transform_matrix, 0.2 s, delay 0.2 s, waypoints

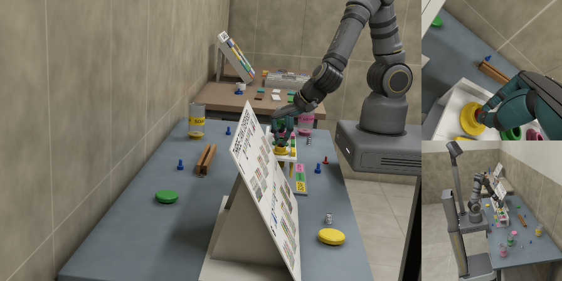R 381 175 134, 0 0 -100, 90 -43 0, 0, tips 13 28 105, 14 44 106, 5 36 57. Base. Camera 528 1551 539, 3 -96 -29, -100 -5 6
matrix: 0.428 0.904 0.002 0.381 0.904 -0.428 0.002 0.175 0.002 0.001 -1.000 0.134; gripper: 0.000; thumb: 0.013 0.028 0.105; index: 0.014 0.044 0.106; middle: 0.005 0.036 0.057
base: 0.000 0.000 0.000

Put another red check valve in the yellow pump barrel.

matrix: 0.415 0.910 0.000 0.381 0.910 -0.415 -0.003 0.175 -0.003 0.001 -1.000 0.134; gripper: 0.004; thumb: 0.013 0.024 0.105; index: 0.014 0.046 0.107; middle: 0.005 0.036 0.058
